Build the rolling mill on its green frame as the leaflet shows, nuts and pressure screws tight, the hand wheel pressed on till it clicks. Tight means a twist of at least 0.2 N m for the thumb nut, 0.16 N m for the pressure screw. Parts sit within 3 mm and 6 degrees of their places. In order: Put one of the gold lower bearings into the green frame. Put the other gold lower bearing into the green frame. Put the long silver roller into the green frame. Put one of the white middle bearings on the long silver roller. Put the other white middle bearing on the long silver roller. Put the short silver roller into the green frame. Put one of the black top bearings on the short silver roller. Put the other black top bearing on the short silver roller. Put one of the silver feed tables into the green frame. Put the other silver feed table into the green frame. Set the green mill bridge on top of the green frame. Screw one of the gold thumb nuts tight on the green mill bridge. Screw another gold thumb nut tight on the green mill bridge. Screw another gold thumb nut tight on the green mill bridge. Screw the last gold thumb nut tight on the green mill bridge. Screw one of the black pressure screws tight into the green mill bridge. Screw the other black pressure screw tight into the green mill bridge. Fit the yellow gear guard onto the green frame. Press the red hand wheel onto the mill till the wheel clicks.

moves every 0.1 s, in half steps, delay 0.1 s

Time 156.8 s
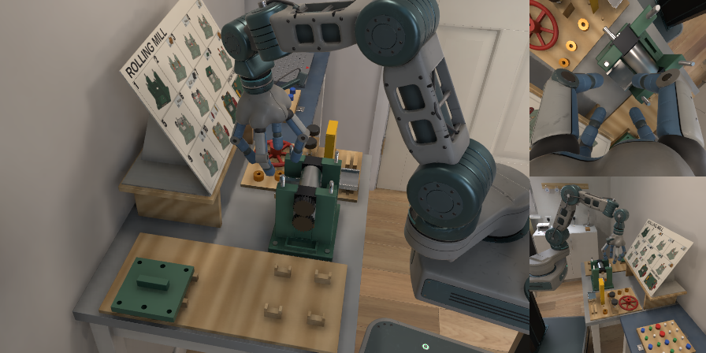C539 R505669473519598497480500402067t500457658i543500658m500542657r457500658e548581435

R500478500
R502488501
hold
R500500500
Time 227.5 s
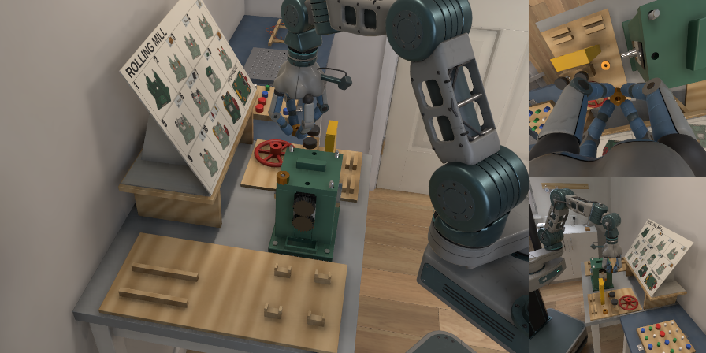C539 R520669500499600499408499461021t500480657i520500658m500520657r480500657e562586446

R535480472496406494500
R536484470496406494500
R534490465494406495500
R536492459493406497500
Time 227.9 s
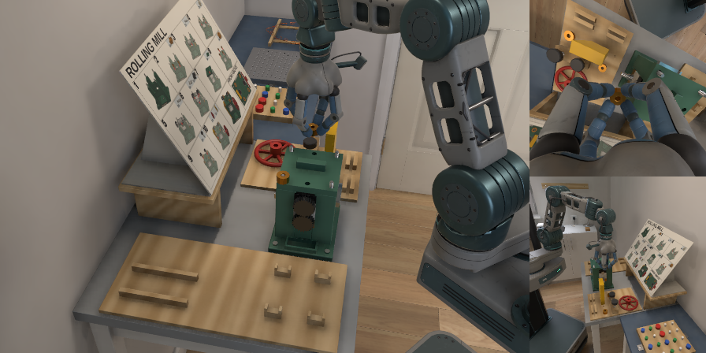C539 R527665494503600498454500411021t500480657i520500658m500520657r480500657e566582440

R537498451493408497500
R540500446493414497500
R537502447493432497500
R531502457495452498500
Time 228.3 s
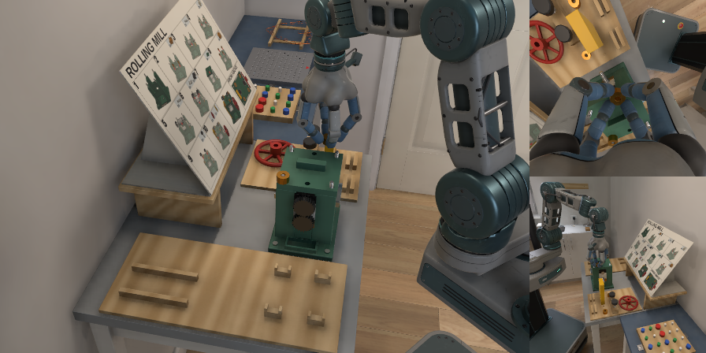C539 R535664484507600496516495401021t500480657i520500658m500520657r480500657e571579432

R516502474496476498500
hold
hold
R499500502500500500500
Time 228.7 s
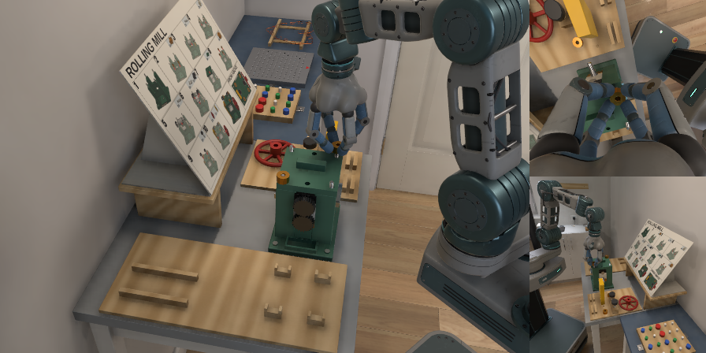C539 R538665479509600495531493405021t500480657i520500658m500520657r480500657e573577427

hold
hold
R502506501
R502514501
R502516501
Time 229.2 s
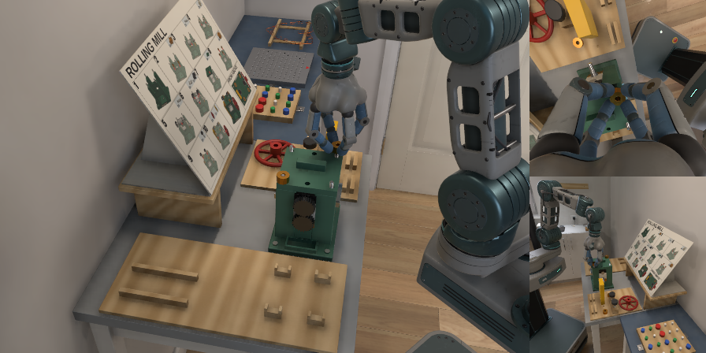C539 R538665479509600495531493405021t500480657i520500658m500520657r480500657e573577427

R500514500
R501508498
hold
Rt500502499i494499497m500495497r504499498
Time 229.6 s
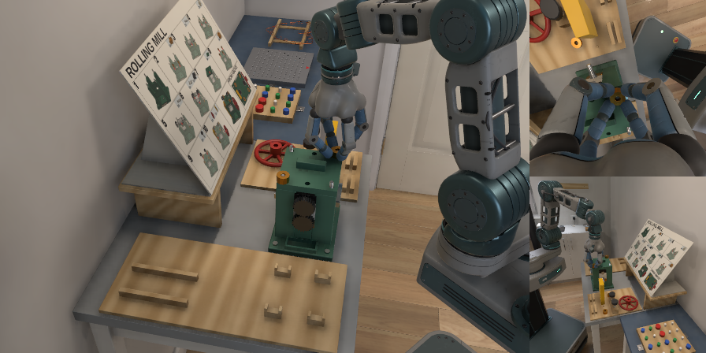C539 R538668479509600495531493405021t500480657i520500658m500520657r480500657e573577428

Rr505499498
Rt500503499i493499497m500494497r506499497
R502502501t500502500i496500499m500497499r503500499
Rt500501500i500500501m500500501r501500500
Rt500498500i502500500m500502500r498500500
Rt500496500i504500500m500504500r496500500
hold
R500500500
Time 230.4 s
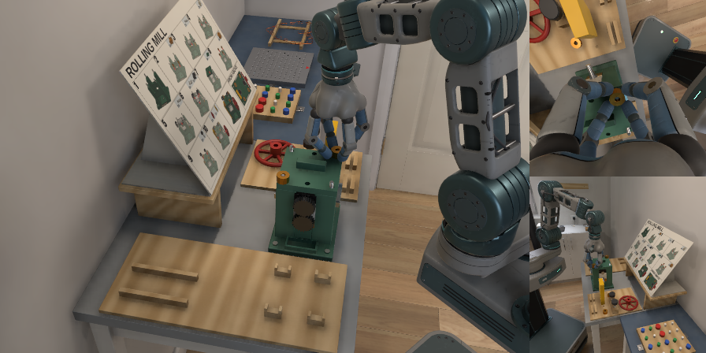C539 R539669479509600495531493405027t500476657i523500658m500523657r477500657e573577428

Ri503500500m500502500r498500500
Rt500499500
R500500500501498503500
R502500501504496506500m500501500
R502500501506494511500
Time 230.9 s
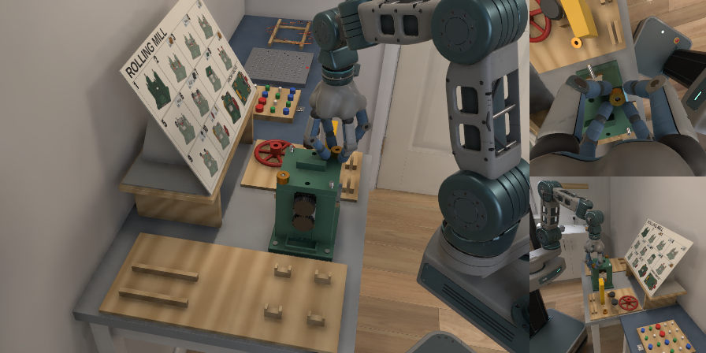C539 R539669479508600496532494406032t500475657i526500658m500525657r474500657e573577428

R500500500507494514500
R500500500504496511500
hold
hold
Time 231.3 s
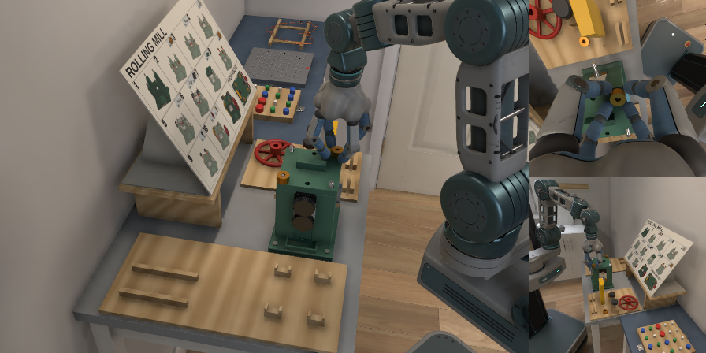C539 R538669479500600500536500407032t500474657i526500658m500526657r474500657e577576425

R502500501
Rt500505500i494500499m500495500r505500500
hold
R500500500t500505500i494500500
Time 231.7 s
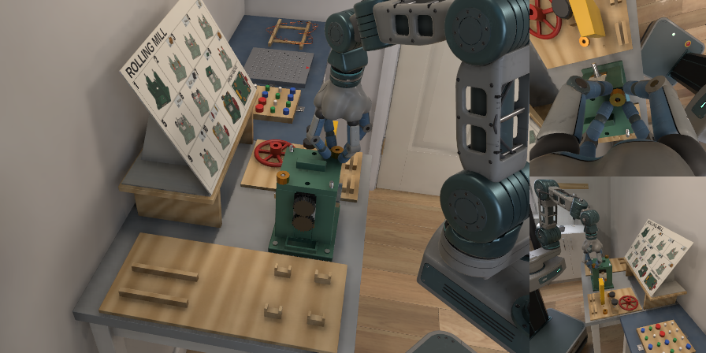C539 R539669479500600500536500407028t500477657i524500657m500524657r476500657e577576425

Rt500505500i495500500m500495500r505500500
Rt500501500i495500500m500495500r499500500
Rt500502498i497500498m500496498r504500498
Rt500505497i493500496m500493496r509500496
Rt500504498i494500497m500494497r508500497
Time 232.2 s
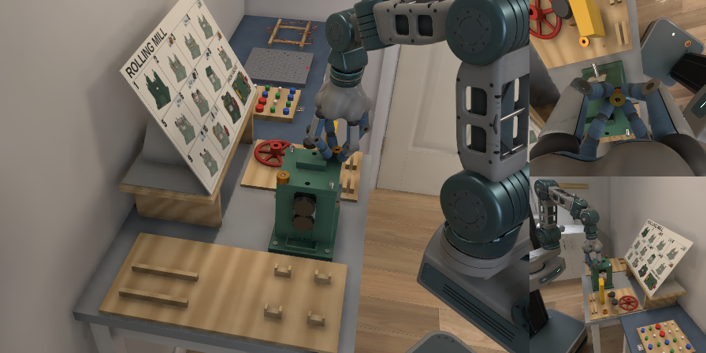C539 R539669479500600500536500407022t500480657i520500658m500521658r478500657e577576425

Rt500503499i496500498m500496498r505500498
hold
Ri495500498m500495498
hold
Rr505500498
hold
Rr506500497
R500500500500508500500t500504498i494500497m500494497
R500500500500550500500
R500500500500594500500e502506496
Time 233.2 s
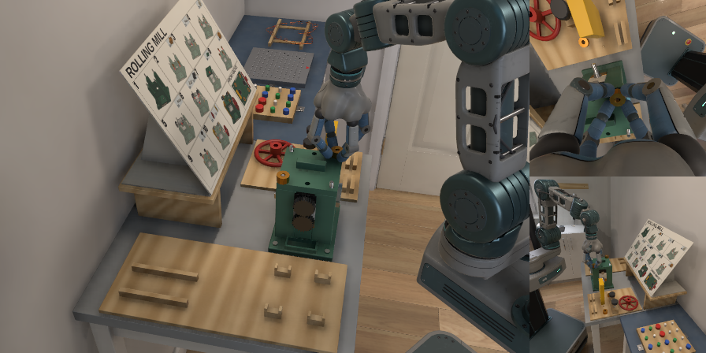C539 R539669479500600500530500405021t500480657i520500657m500520657r479500657e577576425

R500500500500618500500r507500497
R500498500500622500500i493500497m500493497
R500498500500622500500
R500498500500622500500
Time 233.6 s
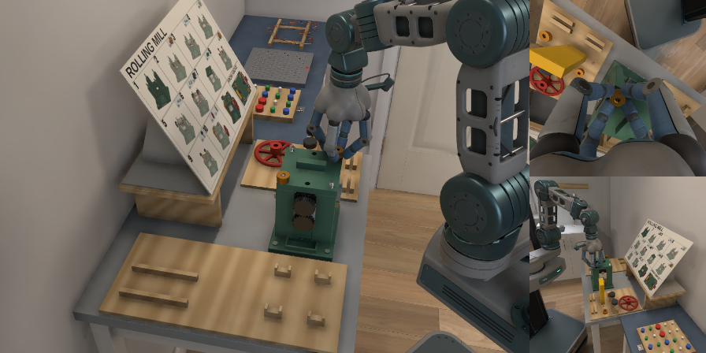C539 R539669479500600500449500414021t500480657i520500657m500520657r479500657e577577424

R499498502500624500500
R499498502500624500500
R499498502500622500500
R501498503500622500500
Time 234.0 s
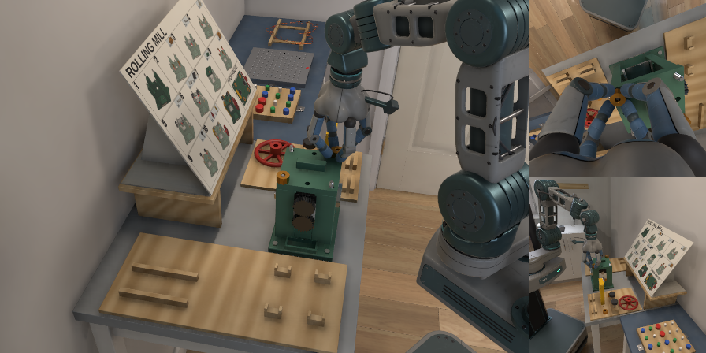C539 R539669479500600500401500487021t500480657i520500657m500520657r479500657e577576424

R501498503500622500500
R501498503499622502500
R501498503499622502500
R501498503500624500500
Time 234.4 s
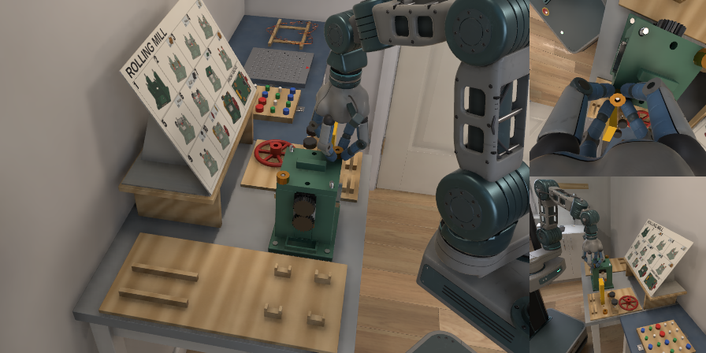C539 R538669479500600500428500569021t500480657i520500657m500520657r479500657e577576424

R501498503500624500500
R501498503500622500500
R503498503500622500500
R504498502500622500500
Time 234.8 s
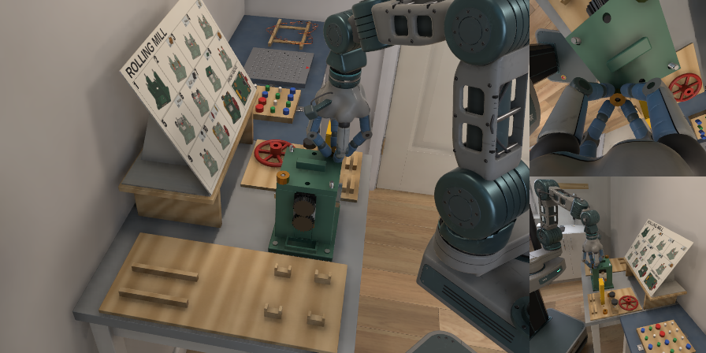C539 R538669479500600500509500600021t500480657i520500657m500520657r479500657e577576425

R502498501502624501500
R502498501502624501500
R502498501499622502500
R502498501499622502500
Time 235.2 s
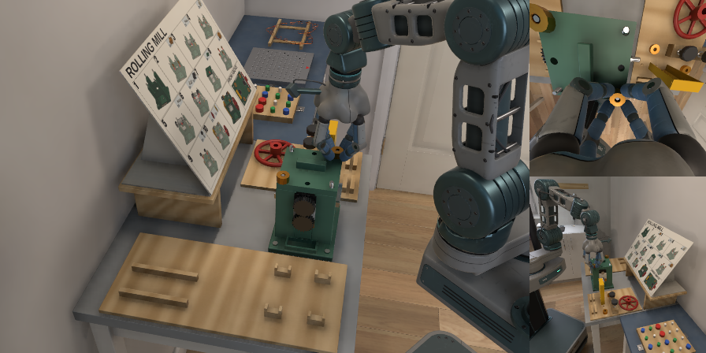C539 R538669479500600500584500555021t500480657i520500657m500520657r479500657e577576425

R502498501500622500500
R502498501500622500500t500503499i495499498m500495498r505499498
R502498501500622500500t500501499i498500499m500498499r502500499
R500498500500606500500t500499500i501500500m500501500r499500500
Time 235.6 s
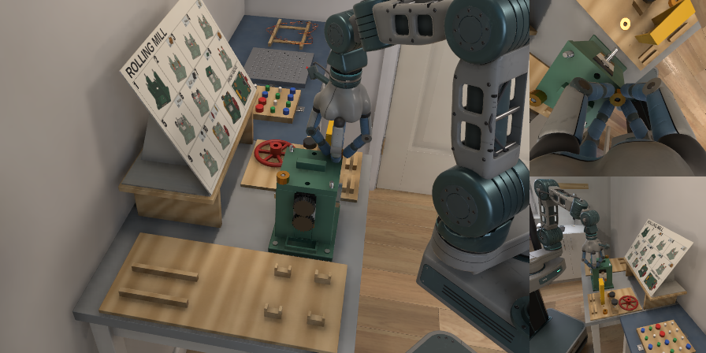C539 R539669479500600500595500469022t500480657i520500657m500520657r479500657e577576425

R500498500500524500500t500497500i503500500m500503500r497500500e498504495
R500498500500434500500
R503500499500386500500
R499502502500376500500i502500500
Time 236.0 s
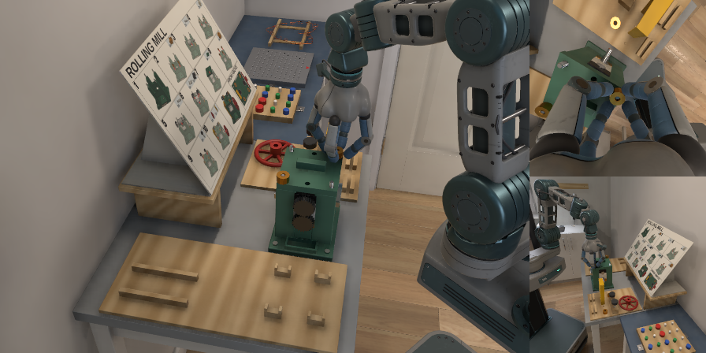C539 R539668479500600500592500460027t500477657i522500657m500523657r477500657e577576425

R500500500500376500500
R501498498500378500500t500499500m500501500
R500500500500378500500i501500500e500504496
R499500502500378500500
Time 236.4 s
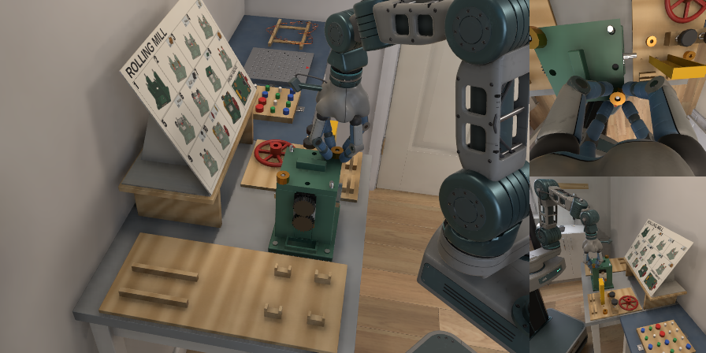C539 R539669479500600500582500557029t500476657i524500657m500524657r476500657e577576425

R501500498500378500500
R500500500500378500500
R500500500500378500500
R500500500500378500500
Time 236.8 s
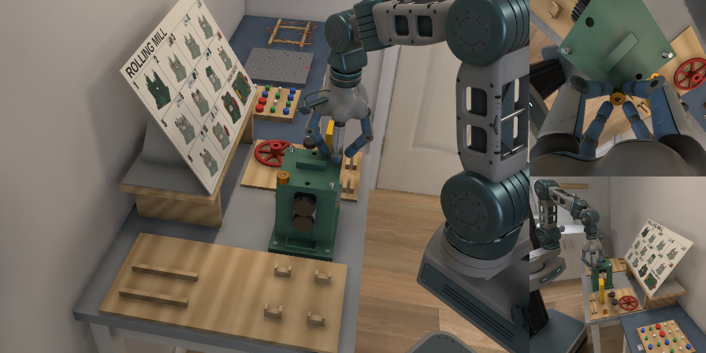C539 R539669479500600500507500600029t500476657i524500657m500524657r476500657e577576424

R502500501500378500500
R501500503500378500500e501504498
R500500500500378500500
R499498497500378500500
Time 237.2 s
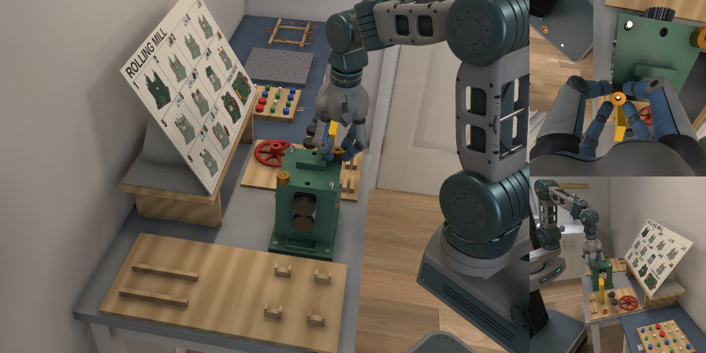C539 R539669479500600500426500568029t500476657i524500657m500524657r476500657e577576424

R500500500501378498500
R499500502501378498500
R500500500500378500500
R500500500500378500500
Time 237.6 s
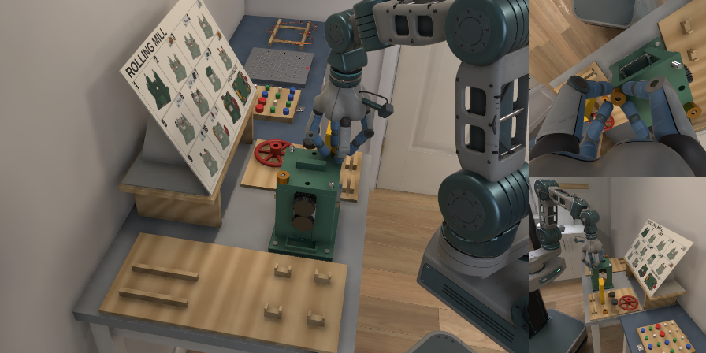C539 R538669479500600500401500485029t500476657i524500657m500524657r476500657e577576424

R502500501500378500500
R500500500500378500500e499506497
R500500500500378500500
R501500498500378500500t500504500i496500500m500496500r504500500
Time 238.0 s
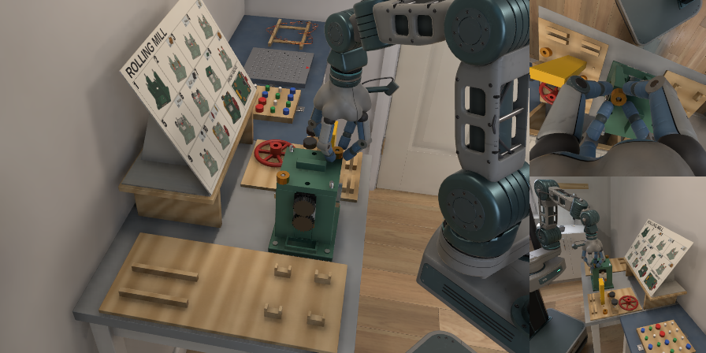C539 R538669479500600500441500419029t500476657i524500657m500524657r476500657e577576425

R500500500502378501500
R500500500502386501500t500504500i496500500m500496500r504500500
R500498500500428500500t500504500i495500500m500501500r505500500
R500500500500472500500t500502499i497500498m500497498r504500498
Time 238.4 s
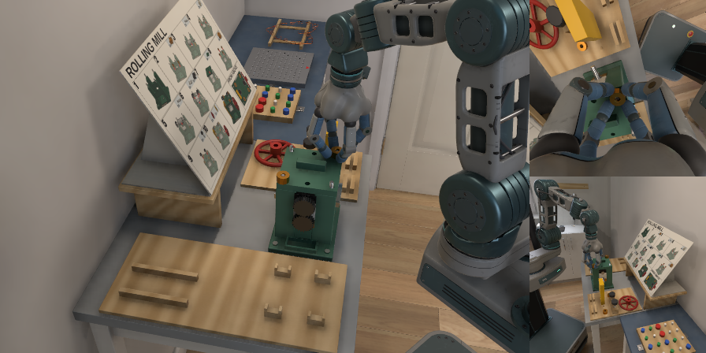C539 R539669479500600500531500405024t500479658i521500658m500522658r478500658e577576424

R500500500t500504497i493500496m500492496r508500496
Rt500503498i494500497m500492497r507500496
Rm500494498r506500497
R502498501500528500500
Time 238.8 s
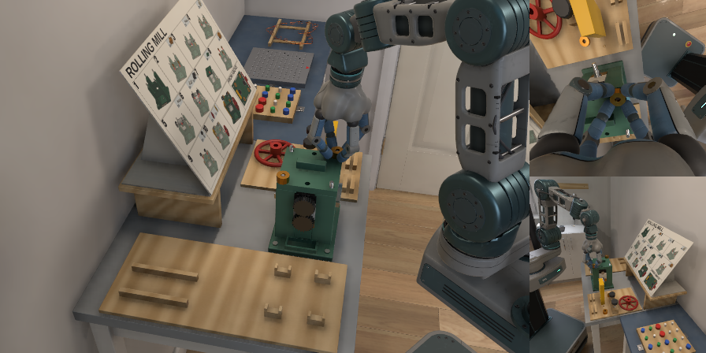C539 R539669479500600500536500407022t500480657i520500657m500521657r479500657e577576424

R502498501500574500500
R500498500500608500500
R500500500500622500500i494500497m500493497r508500496e498506499
R500500500500624500500
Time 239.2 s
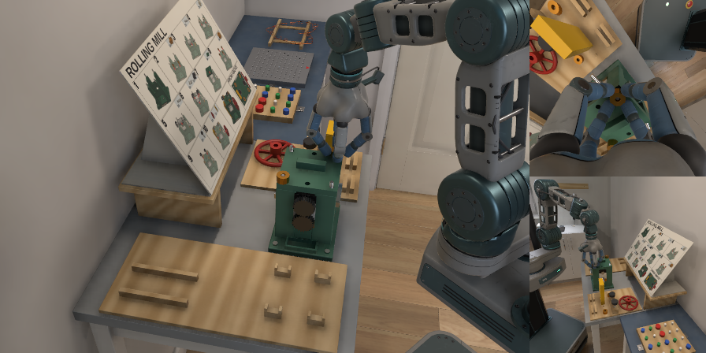C539 R539669479500600500480500402022t500480657i520500657m500521657r479500657e577576424

R500498500500622500500r507500497
R499498502498622499500t500504498
R502498501500622500500
R502498501500622500500
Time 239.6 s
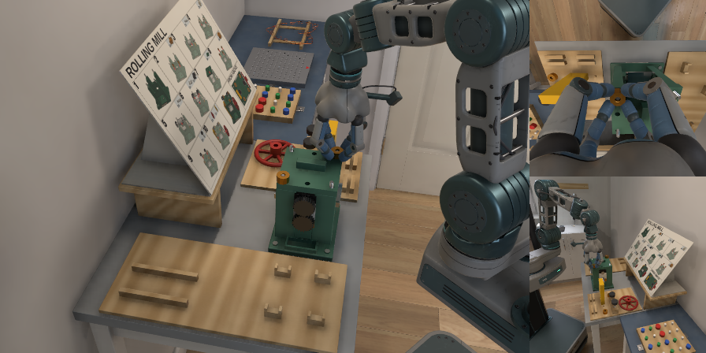C539 R539669479500600500411500455022t500480657i520500657m500521657r480500657e577576424

R500498500500622500500
R499500502500622500500
R502498501500622500500
R502498501499624502500
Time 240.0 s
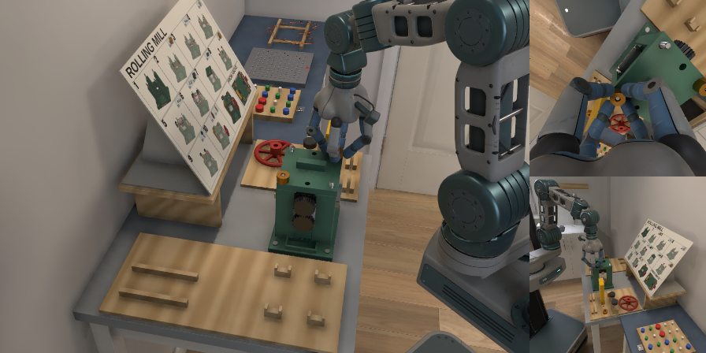C539 R539669479500600500405500531022t500480657i520500657m500520657r480500657e577576424

R501500503499624502500
R501498503500622500500
R501498503500622500500
R501498503500622500500
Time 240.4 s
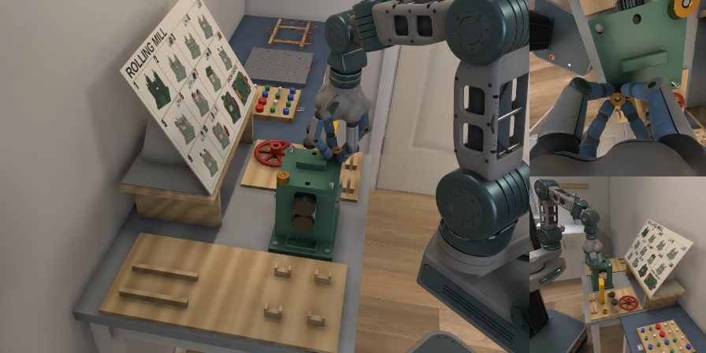C539 R539669479500600500476500597022t500480657i520500657m500520657r480500657e577576425

R502498501500622500500
R502500501500624500500
R502498501502624501500
R502498501502622501500
